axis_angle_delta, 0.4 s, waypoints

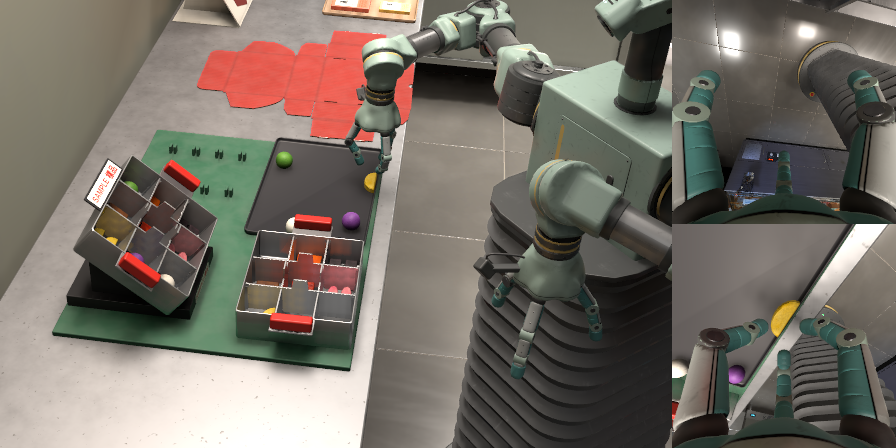R 149 -526 80, 0 0 -100, -75 66 -1, 42, tips 0 -29 147, 25 14 147, -25 14 147. L 418 233 311, 0 0 -100, 0 -100 0, 142, tips 0 82 147, 71 -41 147, -71 -41 147. Base. Camera 1261 944 1259, -46 -66 -59, -84 54 4

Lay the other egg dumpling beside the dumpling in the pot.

right position: 0.3 -0.2 -4.0; rotation: 0.26 0.38 -0.89 0.5; gripper: 4.1; thumb: 0.0 0.1 0.0; index: 0.0 0.0 0.0; middle: 0.0 0.0 0.0
left position: 0.0 0.0 0.0
base: 0.0 0.0 0.0
